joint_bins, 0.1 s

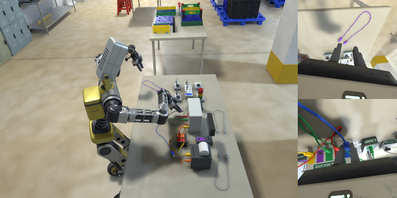R joints 72 8 -89 82 34 -89 95, 553 -20 65, 59 -22 -78, 34 94 0, 16. L joints 100 95 -81 116 91 -89 -14, 374 438 238, 33 0 -94, 54 82 19, 34. Torso joints 393. Base. Camera 31 -1271 1208, 18 78 -60, 96 -27 -7

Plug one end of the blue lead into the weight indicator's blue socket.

126 126 127 124 126 130 128 0 128 128 128 128 128 128 128 78 128 128 128 128
